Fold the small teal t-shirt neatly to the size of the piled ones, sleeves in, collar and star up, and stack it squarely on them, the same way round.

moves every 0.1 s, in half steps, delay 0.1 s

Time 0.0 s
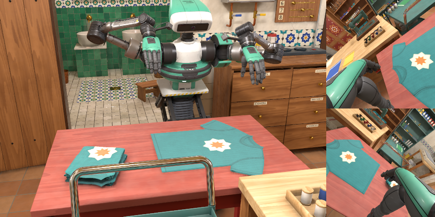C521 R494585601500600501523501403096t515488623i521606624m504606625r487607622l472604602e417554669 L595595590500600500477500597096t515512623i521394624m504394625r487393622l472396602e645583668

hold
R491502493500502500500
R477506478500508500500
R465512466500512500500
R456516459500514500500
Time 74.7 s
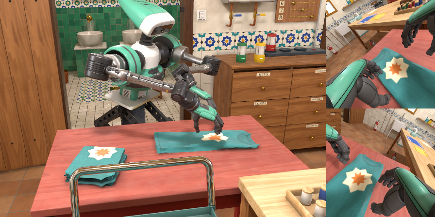C521 R546635543502598522599495510056t515511624i521583626m504582625r488583622l472586609e443570549 L545635581499598478404505527057t515489624i521417625m504417625r487417622l472415610e564599671

R503510517500482498500 L497516493500488500500e488500484
R503514519500484500500 L498522490500490500500e488496484
R499522518500486500500 L500526486500492500500e490490484
R499530518500488500500 L502526484500492500500e488494484
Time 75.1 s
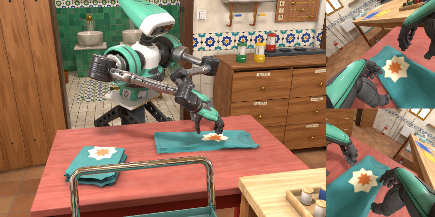C521 R547637547500598522597495523056t515511624i521583626m504582625r488583622l472586609e446572548 L544639579501598478402505520057t515489624i521417625m504417625r487417622l472415610e562598668

R497536518500488500500 L504524486500492500500
R500532516500490500500 L502520488500494500500
R498520510 L501512494500496500500
hold
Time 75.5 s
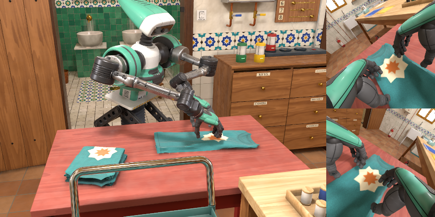C521 R547644550498598522595495530056t515511624i521583626m504582625r488583622l472586609e448574548 L545644577502598479401505515057t515489624i521417625m504417625r487417622l472415610e560599666

hold
hold
R500504500 L500504500
R500508500 L500508500
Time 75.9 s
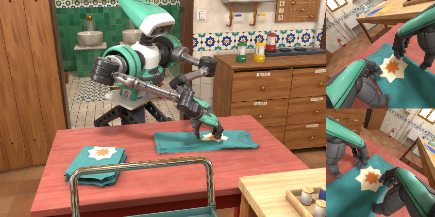C521 R547645550498598522595495530056t515511624i521583626m504582625r488583622l472586609e448574548 L545645576502598478401505514057t515489624i521417625m504417625r487417622l472415610e560599666

R500512500 L500512500
R500514500 L500514500
R500518500 L500518500
R500520500 L500520500
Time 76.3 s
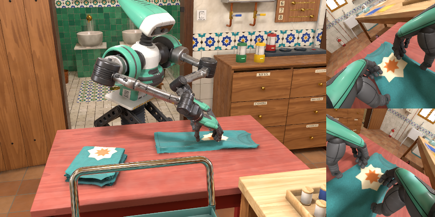C521 R547647550498598522595495530056t515511624i521583626m504582625r488583622l472586609e448575548 L545647576502598478401505514057t515489624i521417625m504417625r487417622l472415610e559601666

R500520498 L500520500
R500518498 L500518500
R500518500 L498516500
R500516500 L498516500
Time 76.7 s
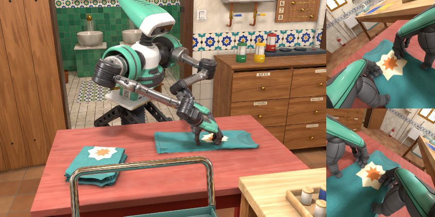C521 R547652550498598522595495530056t515511624i521583626m504582625r488583622l472586609e450577548 L545652576502598478401505514057t515489624i521417625m504417625r487417622l472415610e559603666

R500514500 L500514500
R500512500 L500510500
L500506502t500501500
hold
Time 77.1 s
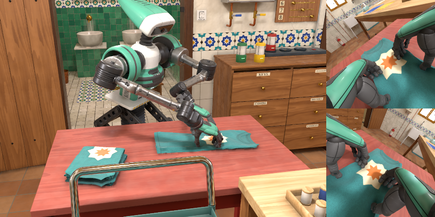C521 R547654550498598522595495530057t515511624i521583626m504582625r488583622l472586609e450577547 L545654576502598478401505514056t515488624i521417625m504417625r487417622l472415610e558604666

hold
Lr501499499
Rt500502500i500498500m500499500r500499500l500498500 Lt499500500r500502500l500502500
Rt500505500r500494500l500493500 Lt500495500i500503500m500501500r500506500l500506500
R500502500500500498500t500512499i500495499m501497499 L500504500500500498500t500489500i500506500m500503500
Rt501521497i500490499m501494499r500495500 Lt501480497i500510499m500506499
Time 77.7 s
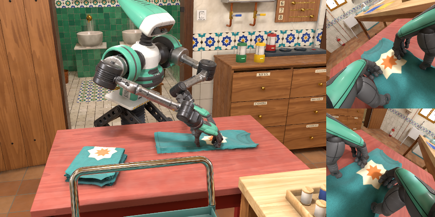C521 R547654550499598522595495530051t515515624i521580625m504581625r488579622l472580609e450577547 L545654576502598478401505514051t516485624i521420625m504418625r487421622l472420610e558604666

R498502500500500498500t502527494i499486498m500491498r500496500l500497500 L502504500501500496500t501472494i499515498m500509499r500503500l500503500
R498502500500500498500t501518496m500492499r500494500l500495500 Lt501479495i499512498m500509499r500505500l500505500
Rt500507498i500494499m500494499r500494500l500494500 L500500500t500491498i500507499m500507499r500506500l500506500
R500500500500500498500t499496502i500500501m500498501r500496500l500497500 L498500500500500498500t499504502i500500501m500504500r500503500l500503500
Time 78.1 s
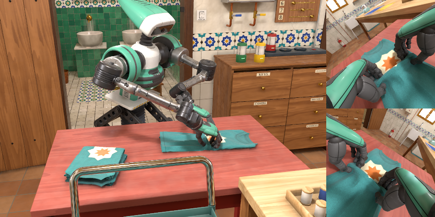C521 R547655550500598522595493530016t517538620i520567624m504572624r488574622l472575609e449578547 L545654576504598479401507515016t517461620i520434623m504426624r487426622l472424610e558604666

R500500500501500496500t499487503i501505501m500501501r500500499l500501500 Lt498513504i500495502m500501501r500499500l501499500
Rt499483504i500507501m500503501r500502500l500503500 L500500500500500498500t498518504i500492502m500499501l501497500
Rt499488503i500504501m500501501r500501500l500501500 L500500500500500498500i500495501m500500501r500499500l500499500
R500500500500500498500t499492502 L498502500500500498500t499512502r500501500
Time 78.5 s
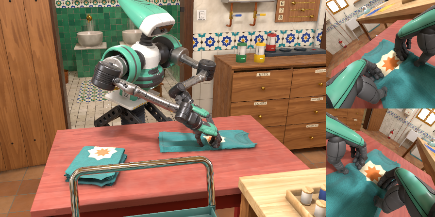C521 R547654550502598522595491530033t516525624i521573625m504573625r488573622l472575609e449578547 L545654576505598479401509515032t516474624i521428626m504427625r487426622l473424610e558604665

Rt499497501i500499501m500499501r500498500l500498500 Lt499505501i500502500m500502500r500503500
R498502500500500498500t500503500i500498500r500494500l500494500 L500504500500500498500t500498500m500501500r500506500l500506500
Rt500512498i500494499m500497499 Lt500492499i500505499m500502499
R498502500500500498500t501520494i500490497m500495498 L500504500500500498500t501483496i500509498m500504499r500504500
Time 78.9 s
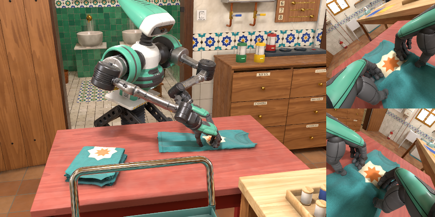C521 R547654550503598522595490530029t516527624i521570625m504571625r488569622l472570609e448579547 L545654576506597479402510515030t516474624i521430625m504428625r487431622l472429610e558604665

Rt502525492i500487497m500493498r500497500l501498500 L500504500501500496500t502476492i500513496m500507498l500503500
R500500500501500496500m500494499r500497500l501497500 Lt502477491i500513496m500508498r500503500l500503500
Rt501512496i500492498m500494499r500496500l500496500 Lt501484494i500510497m500507498r500503500l500504500
Rt500507497r500496500l500496500 L500500500500500498500t501491497i500508498r500503500
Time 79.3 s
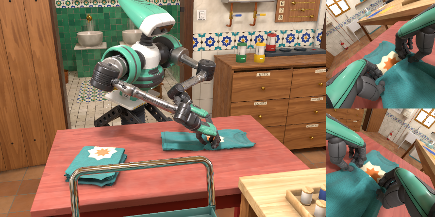C521 R547655550505597522595488530002t517546619i521562624m504564624r488565622l473567609e447579547 L545654576508597479402511515003t517454618i521439623m504435623r487435622l472433610e557604665

R500500500500500498500t500506498r500496500l500497500 Lt501490496i499510497m500505499r500503500l500503500
Rt500505499i499493499m500497500r500497500l500497500 L500500500500500498500i499510497r500503500l500503500
R500500500500500498500t500507498i499492498m500496500r500497500 Lt501489495i499511497m500505499r500503500
R500500500500500498500t501510496i500490497m500495499l500498500 L498500500500500498500t501488495i500512497m500505499l500502500
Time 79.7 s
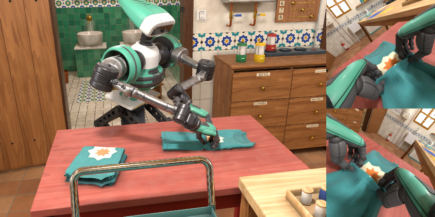C521 R547655550506597522595487530001t517546620i521561624m504562624r488562622l472563609e447580547 L545654576509597479402513515002t517454619i520439624m504437623r487438622l472436610e557604664

R500500500500500498500t501512495i500489497m500494499r500497500l500498500 Lt501487494r500502500
R498500500500500498500l500498500 L500500500500500498500t501485494i500513496m500506499r500502500l500502500
R498500500500500498500t501514494i499487496m500494498r500497500l500498500 L500502502500500498500t501485493i499514495r500503500l500502500
R500500500500500498500t501517492i499485495m500493497l500498500 L500502502500500498500t501484493m501506498l500502500
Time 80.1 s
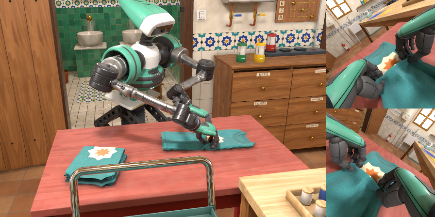C521 R547654550508597522594486530000t517546620i521561625m504561625r488559622l472561609e446580547 L545654576511597479402514515000t517454620i521439625m504438624r487441622l472439610e557603664

R500500500500500498500r500498500 L498502500500500498500t501484492i499516494m501507497r500503500l500502500
Rt501516493i500486495r500498500l500498500 Li500516495
Rt501514494m501494498 L500502500
Rt501512495i500487496 Lm500507498l501501500
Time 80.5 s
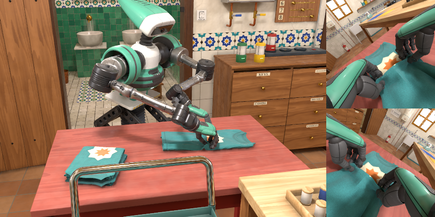C521 R547654550509597523594485530000t517546621i521561625m504560625r488557622l472558609e446580547 L545654576512597479402515515000t517454620i521440625m504439624r487443622l472441610e557603664

Rt501517491i499484494m501492497r500498499 Lt501483492i499516494
Rt501519491l500499500 Lt501482492m500507498r500502500l500501500
Ri499483494 Lt501482491i499516494m500507497l500501500
Rm500492497 Lt501481491i499517494m500508497l500501500
Rt501520490r500498500 Lr500502499l500501500
Ri498482493m500491496l501499500
Lt502481490i500518493m501509497l500501500
Lr500502500
Lt502480490l500501500
Li499519493
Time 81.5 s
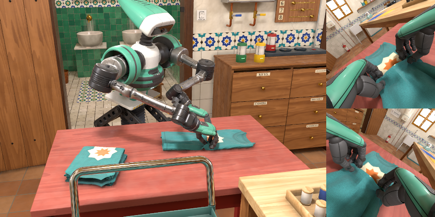C521 R547654550508597523594485530000t517546621i521561626m504560625r487555622l473556609e446580547 L545654576512597479402515515000t518454621i523440626m504440625r487445622l472444610e557603664

hold
Li498519493l500501500
Lm500509496
hold
R500500500 L500500500t501479489
R500492500 L500494500
R500484500 L500488502
R500478500 L500480502
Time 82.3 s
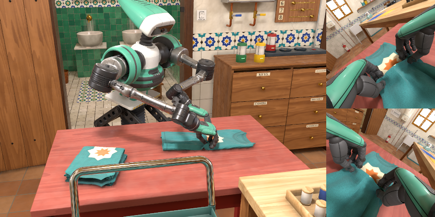C521 R547653550508597523594485530000t517546621i521561626m504560625r487555622l473556609e445580547 L545653576512597479402515515000t518454621i522440626m504441625r487446622l472445610e557603664

R500474502 L500474500r501501500
R500472502 L498470500
R500470500 L498468500
R500466500 L500466500
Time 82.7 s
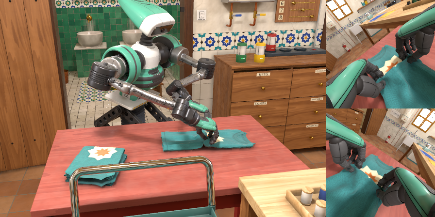C521 R547648550508597522594485530000t517546621i521561626m504560625r487555622l473556609e444579547 L545648576512597479402515515000t518454621i522440626m504441625r488447622l472445610e557601664

R498466500 L500466500
R498466500 L500466502
R500466500 L498466502
R500466502 L500468500
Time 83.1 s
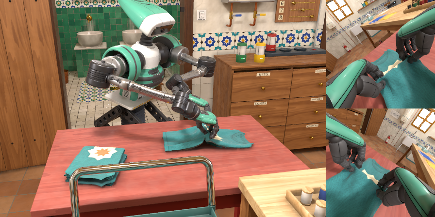C521 R547641549509597522594485530000t517546621i521561626m504560625r487555622l473556609e443577548 L545641576512597479402515515000t518454621i522440626m504441625r488447622l472445610e558599664

R500468502 L500468500e503470496
R500472502 L500472500e503464496
R500474500 L500474500e502468498
R498478500 L500478500
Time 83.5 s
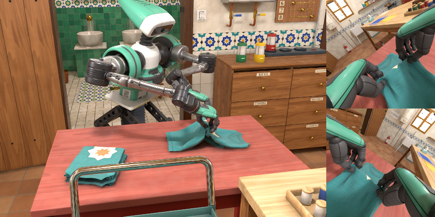C521 R547635550508597523594485530000t517546621i521561626m504560625r487555622l473556609e441575548 L545635576512597479402515515000t518454621i522440626m504441625r488447622l472445610e558594663

R500482500 L500482500
hold
hold
hold
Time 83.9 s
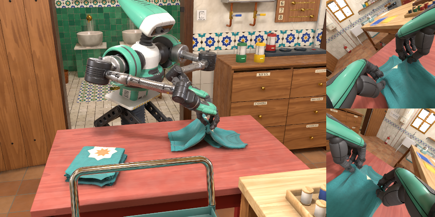C521 R547632550508597523594485530000t517546621i521561626m504560625r487555622l473556609e441574548 L545632576512597479402515515000t518454621i522440626m504441625r488447622l472445610e558591663

hold
hold
hold
hold
hold
hold
hold
hold
hold
hold
hold
hold
L498498502
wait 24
R498490502 L500492500e500488500
R498482502500500498500 L500482500e500478498
R500474500 L500476500500500498500e498472498
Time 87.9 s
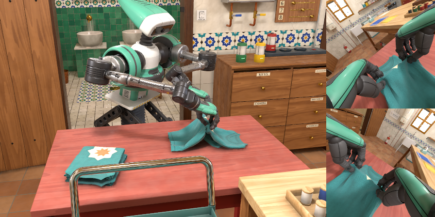C521 R547631550508597523594485530000t517546621i521561626m504560625r487555622l473556609e440574548 L545631576512597479402515515000t518454621i522440626m504441625r488447622l472445610e558589663

R500474500500500498500 L500474502e498472498
R500468500500500498500 L500468500500500498500e498472500
R498470502500500498500 L500468500500500498500e496468497
R500464500 L498464500501500496500e494462497
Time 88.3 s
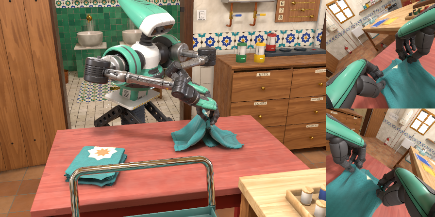C521 R547626550510597523594483530000t517546621i521561626m504560625r487555622l473556609e439573549 L545626576513597480402516515000t518454621i522440626m504441625r488447622l472445610e558583663

R500462500500500498500 L498462502e494462499
R500460500501500496500 L500460502498500498500e494462499
R498458502 L500458500498500498500e493454503
R498460502500500498500 L500460502500500498500e492460501
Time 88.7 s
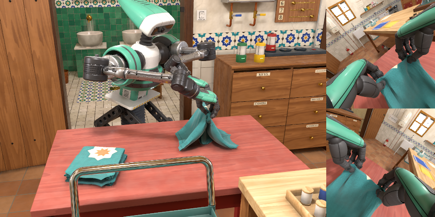C521 R547618550512597523593481530000t517546621i521561626m504560625r487555622l473556609e438572549 L545618576515597479403519515000t518454621i522440626m504441625r488447622l472445610e557575663

R500456500501500496500 L498456500501500496500e490470498
R500458500 L498458500e490468500
R498456502501500496500 L498458500501500496500e487456504
R498456502 L500456502e488460502
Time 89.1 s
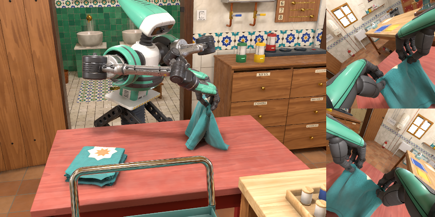C521 R547611549514596523593479530000t517546621i521561626m503560625r487555622l473556609e438570550 L545610576517596480403520515000t518454621i522440626m504441625r488447622l472445610e555569663

R498460502500500498500 L498458502500500498500e487462506
R500460500500500498500 L500460500500500498500e485460506
R500460500501500496500 L500460500501500496500e485466504
R498464500 L498464502e490478502
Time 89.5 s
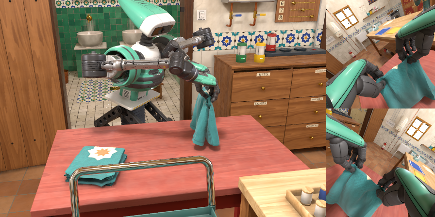C521 R547601550516596523593477530000t517546621i521561626m503560625r487555622l473556609e437569550 L545601576519596480404523515000t518454621i522440626m504441625r488447622l472445610e552559664

R498466502500500498500 L498466502500500498500
R500470502500500498500 L500470500
R500472500 L500472500498500498500e491480505
R500476500500500498500 L500474500e489474506
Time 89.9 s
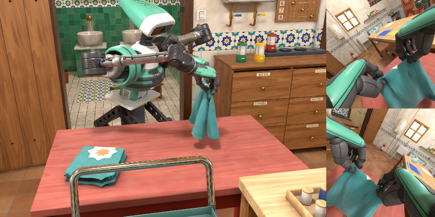C521 R547594550518596524592475530000t517546621i521561626m503560625r487555622l473556609e437567551 L545594576521596480404524515000t518454621i522440626m504441625r488447622l472445610e550556665

R498480502 L500478502500500498500e489476506
R500486502 L500486502e491484503
R500494500
hold
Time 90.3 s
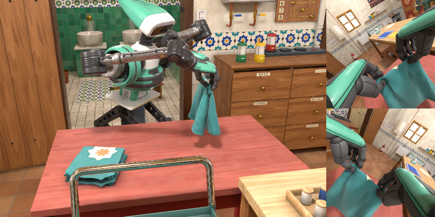C521 R547591550518595524592475530000t517546621i521561626m503560625r487555622l473556609e437566551 L545591576522596480404525515000t518454621i522440626m504441625r488447622l472445610e549553666

hold
hold
hold
hold
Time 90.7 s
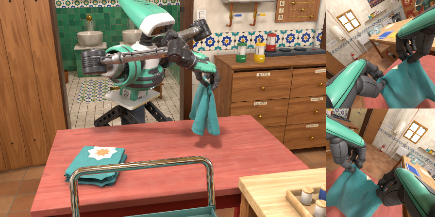C521 R547591550518595524592475530000t517546621i521561626m503560625r487555622l473556609e437566551 L545591576522596480404525515000t518454621i522440626m504441625r488447622l472445610e549552666

hold
hold
hold
B500500498
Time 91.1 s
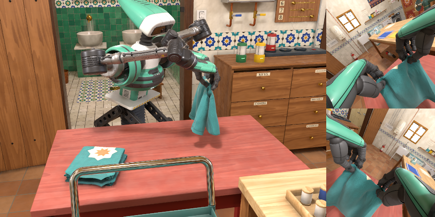C521 R547591550518595524592475530000t517546621i521561626m503560625r487555622l473556609e437566551 L545591576522596480404525515000t518454621i522440626m504441625r488447622l472445610e549552666

B500499492
B500498482
B499497471
B499496460
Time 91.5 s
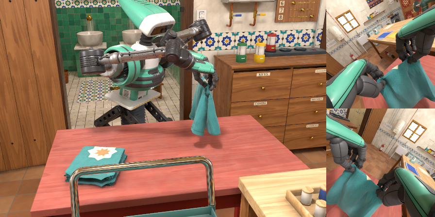C521 R544591548519595523593475528000t517546621i521561626m503560625r487555622l473556609e434566551 L542591574521596480405525517000t518454621i522440626m504441625r488447622l472445610e548552664

B498494451
B498493442
B498493434
B498493428
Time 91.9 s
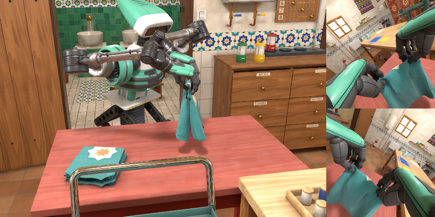C521 R520591534522595520596475513000t517546621i521561626m503560625r487555622l473556609e409566556 L523591561518596477409525532000t518454621i522440626m504441625r488447622l472445610e542552646

B498492423
B498491419
B498491417
B497491416
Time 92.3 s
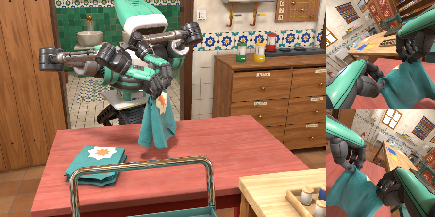C521 R489591524526595515597475494000t517546621i521561626m503560625r487555622l473556609e388566565 L497591549513596474417525549000t518454621i522440626m504441625r488447622l472445610e534552631

R500498502498500500500 B497491417
B498491420
L500498502 B498492424
R502500500 B498492429
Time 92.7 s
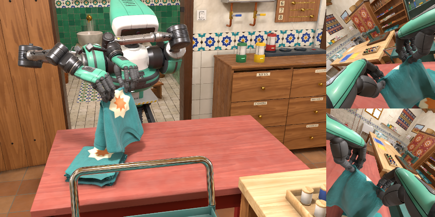C521 R444591519529595507591475469000t517546621i521561626m503560625r487555622l473556609e355566589 L458591542506596471432525569000t518454621i522440626m504441625r488447622l472445610e514552609

B498493436
B499494444
B499495453
B499496463
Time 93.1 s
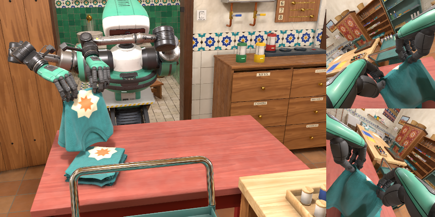C521 R417591522530595503585474454000t516546621i521561626m503560625r487555622l473556609e342566602 L435591542501596471445525579000t518454621i522440626m504441625r488447622l472445610e503552602

B499497474
B499498485
hold
hold
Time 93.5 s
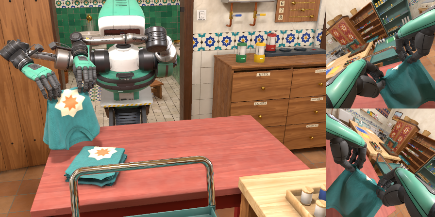C521 R403591526530595500581475447000t516546621i521561626m503560625r487555622l473556609e335566612 L422591544498596471451525584000t518454621i522440626m504441625r488447622l472445610e495552598

hold
hold
hold
hold
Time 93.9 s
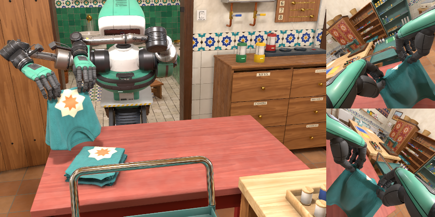C521 R404591526530595500581475447000t516546621i521561626m503560625r487555622l473556609e336566612 L423591544498596471451525584000t518454621i522440626m504441625r488447622l472445610e495552598

hold
hold
hold
hold
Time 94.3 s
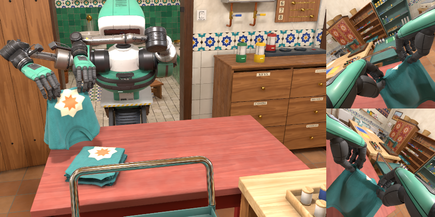C521 R404591526530595500581475447000t516546621i521561626m503560625r487555622l473556609e336566612 L423591544498596471451525584000t518454621i522440626m504441625r488447622l472445610e495552598

hold
hold
hold
hold
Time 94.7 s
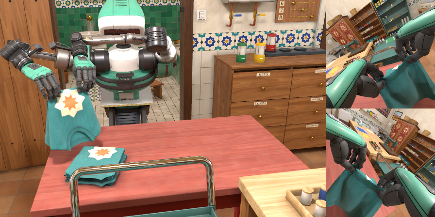C521 R404591526530595500581475447000t516546621i521561626m503560625r487555622l473556609e336566612 L423591544498596471451525584000t518454621i522440626m504441625r488447622l472445610e495552598

hold
hold
hold
hold
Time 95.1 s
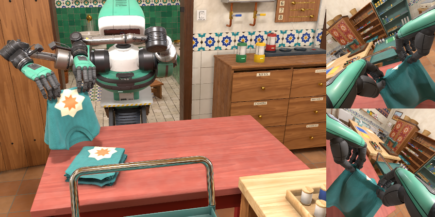C521 R404591526530595500581475447000t516546621i521561626m503560625r487555622l473556609e336566612 L423591544498596471451525584000t518454621i522440626m504441625r488447622l472445610e495552598

hold
hold
hold
hold
